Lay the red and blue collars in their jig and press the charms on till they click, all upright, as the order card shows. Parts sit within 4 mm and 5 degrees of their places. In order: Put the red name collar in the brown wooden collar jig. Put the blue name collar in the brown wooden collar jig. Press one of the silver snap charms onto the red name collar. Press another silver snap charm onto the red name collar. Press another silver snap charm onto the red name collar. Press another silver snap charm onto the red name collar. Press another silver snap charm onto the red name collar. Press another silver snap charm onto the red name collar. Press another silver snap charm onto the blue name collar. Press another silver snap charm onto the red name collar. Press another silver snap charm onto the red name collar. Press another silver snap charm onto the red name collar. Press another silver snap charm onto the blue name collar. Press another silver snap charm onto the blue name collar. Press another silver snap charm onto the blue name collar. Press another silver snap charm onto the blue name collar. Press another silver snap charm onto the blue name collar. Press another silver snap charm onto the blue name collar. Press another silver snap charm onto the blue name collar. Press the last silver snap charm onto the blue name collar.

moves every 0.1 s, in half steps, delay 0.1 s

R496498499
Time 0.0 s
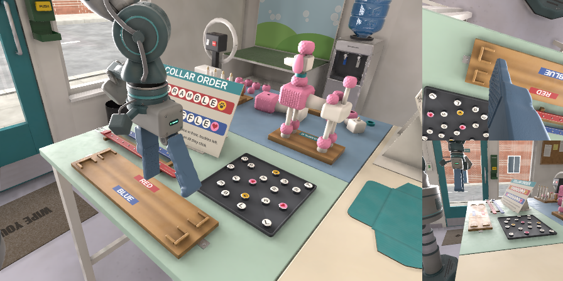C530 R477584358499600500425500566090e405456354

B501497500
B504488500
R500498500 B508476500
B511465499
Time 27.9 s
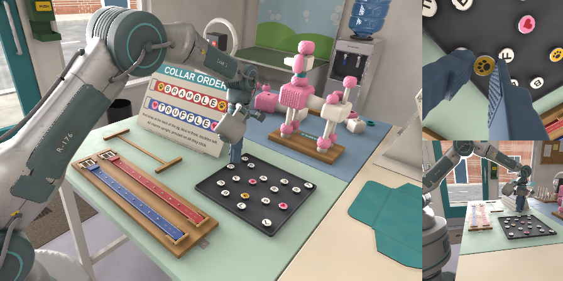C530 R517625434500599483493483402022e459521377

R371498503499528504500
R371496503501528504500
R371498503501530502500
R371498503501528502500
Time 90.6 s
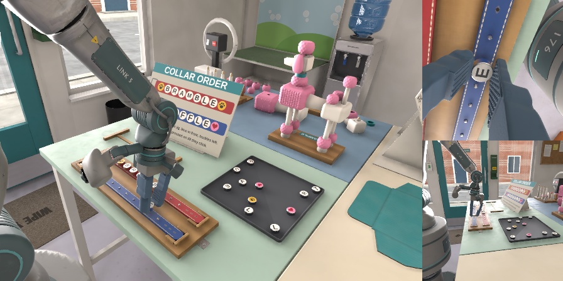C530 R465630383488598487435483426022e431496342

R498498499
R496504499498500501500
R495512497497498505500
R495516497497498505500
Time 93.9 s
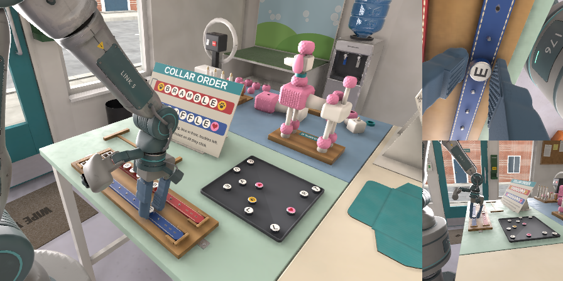C530 R464632383487598486435481426029e432497343

R543458503499506498500
R587472508500510500500
R619488513500514500500
R629496513500516500500
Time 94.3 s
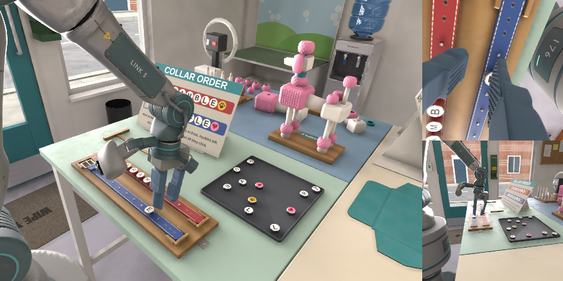C530 R480626384486598487430481431029e438498344

R629498511501516498500
R631498512501516498500
R631498512501516496500
R631502514501516496500
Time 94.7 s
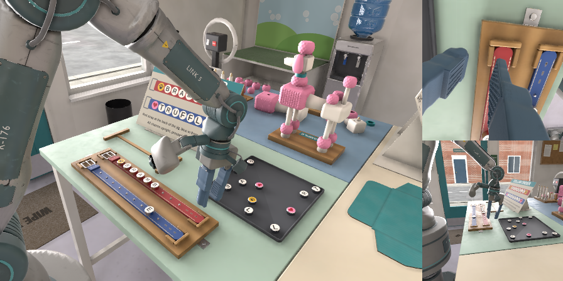C530 R507626387485598489423481439029e455505350

R623508514501516496500
R609516512501514496500
R566532507501512496500
R524542502499508498500
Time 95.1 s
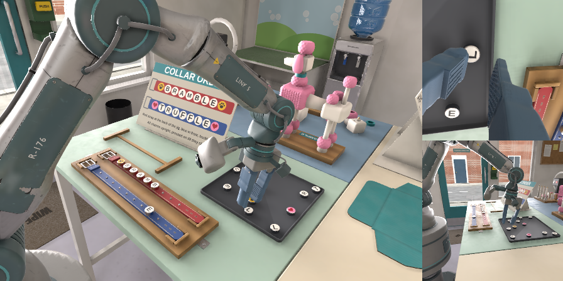C530 R529630390484598491417482448029e469515354

R502528501499504498500
R498510501
hold
hold
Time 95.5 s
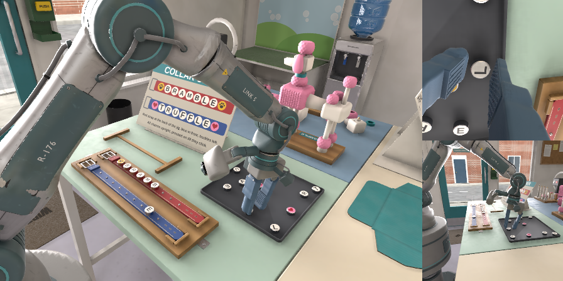C530 R530634390485598491416482449029e471516355

hold
hold
hold
R498496501
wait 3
R491502502500510500500
R487504503500518500500
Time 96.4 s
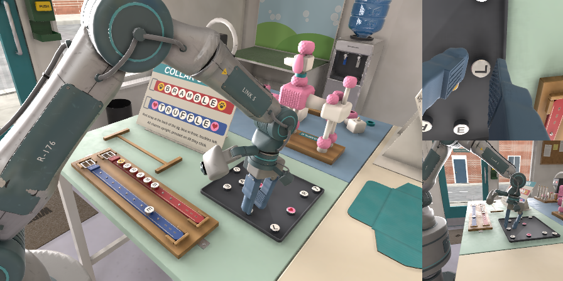C530 R530634390485598491415482450029e471516355

R489506503
R494506500502504499500
R496508499
R498506499500500500500
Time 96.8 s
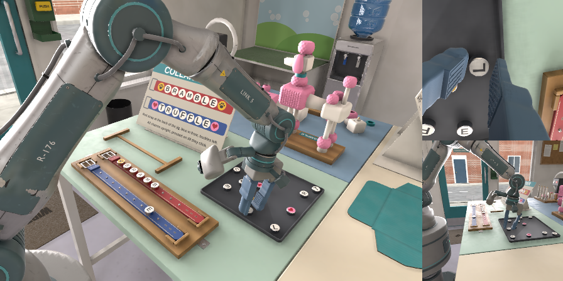C530 R528635390485599493412483457029e471516355

R505502503
R514498508
R516498508
R511500505
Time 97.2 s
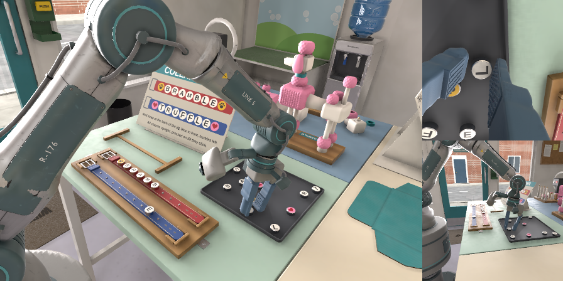C530 R530636391484598493412483457029e473518356

hold
R498500499
R496504499
R496508499
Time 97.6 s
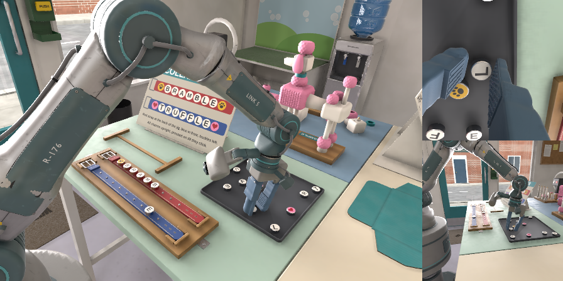C530 R531637392484598493412483457029e474519357

hold
R498502499500500500487
hold
hold
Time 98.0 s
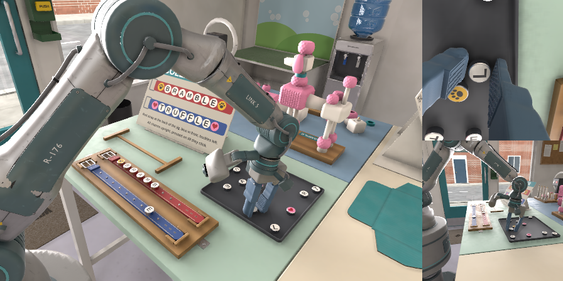C530 R531638392484599493412483456023e474519357

hold
R496496499
R496476499
R492454500500500500490
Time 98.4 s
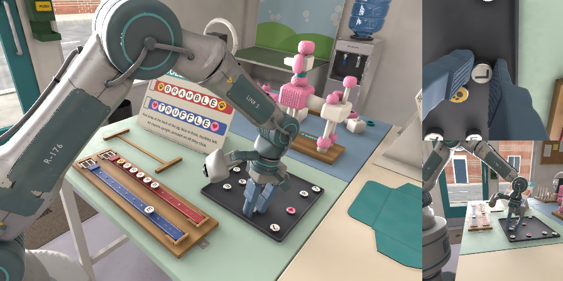C530 R531637392484598492412482457023e473519357

R472436505501498498500
R442436509500496500500
R407456515500494500500
R383484519500492500500
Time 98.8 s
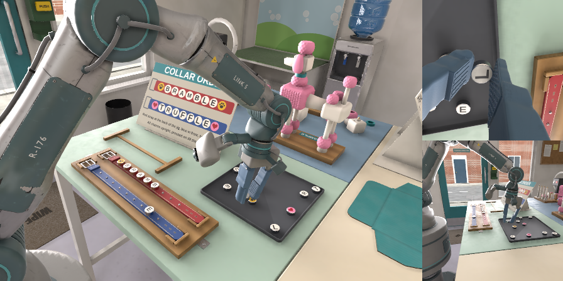C530 R520625394485599492413483454022e463510354

R370498522499492502500
R368498523499492502500
R368498521501494502500
R368498521501494502500
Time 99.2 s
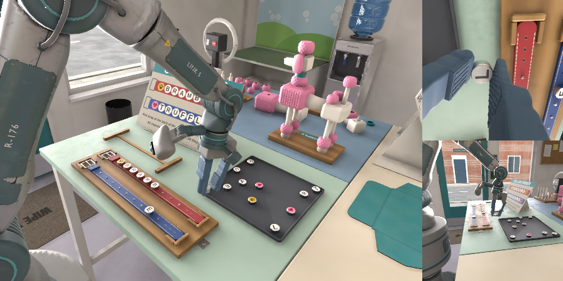C530 R493625398486599491415484449022e447503352

R375498521501494502500
R388502518499494502500
R422516513
R461530506501498502500
